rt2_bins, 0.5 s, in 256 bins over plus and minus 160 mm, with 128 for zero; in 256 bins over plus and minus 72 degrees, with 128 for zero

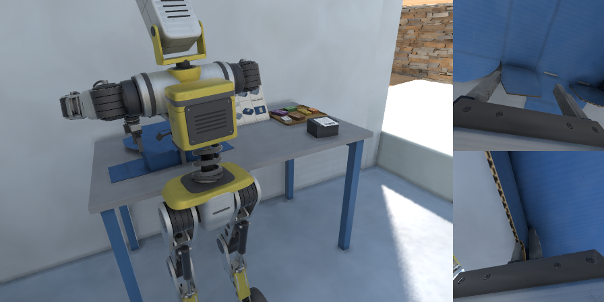R 332 -35 15, 1 0 -100, 100 -2 1, 4. L 521 120 67, 2 0 -100, -100 -3 -2, 100. Base. Camera -784 275 575, 82 -39 -42, -46 -88 -8

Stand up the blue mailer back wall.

0 128 128 128 128 128 128 238 98 129 148 128 128 128 26 128 128 128
